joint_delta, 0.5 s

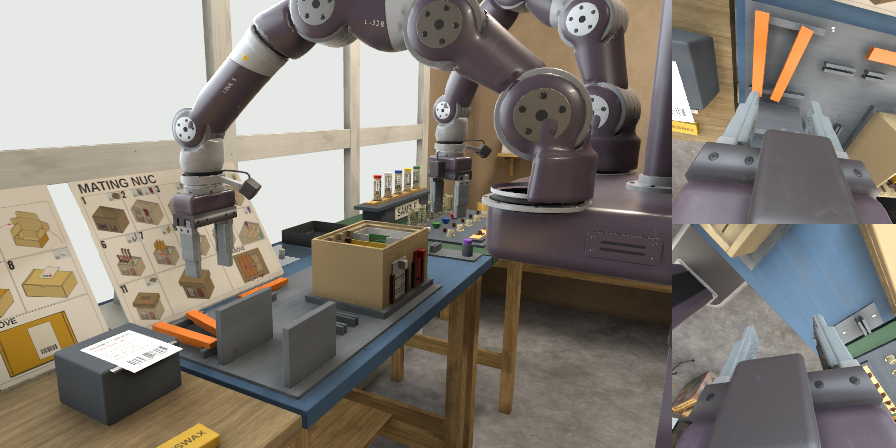R joints 8 11 37 109 0 24 -73, 370 -234 156, 0 0 -100, 90 -43 0, 70. L joints 15 49 16 68 1 48 -12, 544 319 132, 0 -2 -100, 8 -100 2, 60. Torso joints 756. Base. Camera -121 855 379, 58 -78 -21, -80 -60 -1

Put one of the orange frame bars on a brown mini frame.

R500500500500499500501500 L548611468394495524456500 B500500500
